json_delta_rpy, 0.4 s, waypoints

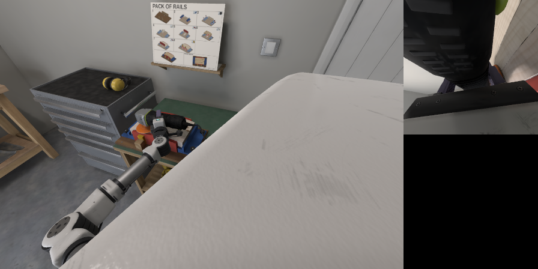R 800 -458 184, 77 -63 -6, -7 0 -100, 61. Base. Head -52 42. Camera 223 -66 667, 46 -58 -67, -79 -62 0

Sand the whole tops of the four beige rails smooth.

{"arm": {"position": {"x": 19.2, "y": 6.6, "z": 3.0}, "rotation": {"roll": -0.7, "pitch": 2.8, "yaw": 0.1}, "grip": 0.46}}
